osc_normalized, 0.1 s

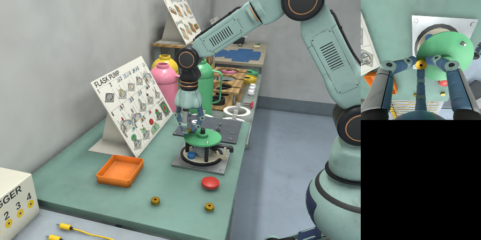R 466 -5 104, 0 0 -100, -89 45 0, 21, tips 0 -18 147, 16 10 147, -16 9 147. Base. Camera 222 915 568, 26 -87 -41, -96 -29 1

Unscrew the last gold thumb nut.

[-0.002, -0.001, 0.005, 0.001, 0.003, -0.279, 0.62, 0.000, -0.012, 0.001, 0.009, 0.004, 0.001, -0.010, 0.004, 0.001, 0.000, 0.000, 0.000]
